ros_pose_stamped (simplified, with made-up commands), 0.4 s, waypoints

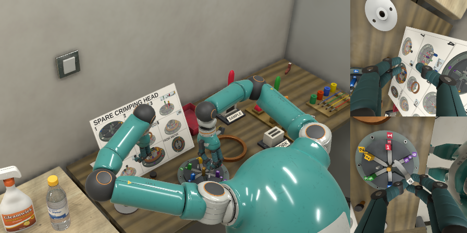R 327 22 909, -16 -4 -99, -97 -18 16, 0, tips 0 -8 145, 12 12 147, -12 1 144. L 503 239 958, 32 0 -95, 91 29 30, 29, tips 0 24 145, 12 -23 147, -12 -23 146. Base. Camera -616 921 2172, 62 -48 -63, -60 -80 2
right_pose: {position: {x: 0.3266, y: 0.0218, z: 0.9093}, orientation: {x: 0.768, y: -0.635, z: -0.047, w: 0.068}}
right_gripper: {position: 0.0000}
right_thumb: {thumb_x: 0.0000, thumb_y: -0.0079, thumb_z: 0.1451}
right_index: {index_x: 0.0115, index_y: 0.0122, index_z: 0.1474}
right_middle: {middle_x: -0.0115, middle_y: 0.0013, middle_z: 0.1438}
left_pose: {position: {x: 0.5031, y: 0.2390, z: 0.9576}, orientation: {x: 0.588, y: 0.793, z: 0.096, w: 0.128}}
left_gripper: {position: 0.0295}
left_thumb: {thumb_x: 0.0000, thumb_y: 0.0237, thumb_z: 0.1450}
left_index: {index_x: 0.0115, index_y: -0.0231, index_z: 0.1467}
left_middle: {middle_x: -0.0115, middle_y: -0.0226, middle_z: 0.1463}
base: {forward: 0.0000, left: 0.0000, turn_left: 0.000}

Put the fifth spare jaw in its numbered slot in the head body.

right_pose: {position: {x: 0.3238, y: 0.0322, z: 0.9055}, orientation: {x: 0.837, y: -0.538, z: -0.069, w: 0.072}}
right_thumb: {thumb_x: 0.0000, thumb_y: 0.0023, thumb_z: 0.1400}
right_index: {index_x: 0.0115, index_y: -0.0036, index_z: 0.1406}
right_middle: {middle_x: -0.0115, middle_y: -0.0013, middle_z: 0.1421}
left_pose: {position: {x: 0.5034, y: 0.2387, z: 0.9583}, orientation: {x: 0.588, y: 0.793, z: 0.096, w: 0.129}}
left_thumb: {thumb_x: 0.0000, thumb_y: 0.0238, thumb_z: 0.1450}
left_index: {index_x: 0.0115, index_y: -0.0232, index_z: 0.1466}
left_middle: {middle_x: -0.0115, middle_y: -0.0219, middle_z: 0.1462}
base: {forward: 0.0001, left: 0.0000, turn_left: 0.000}
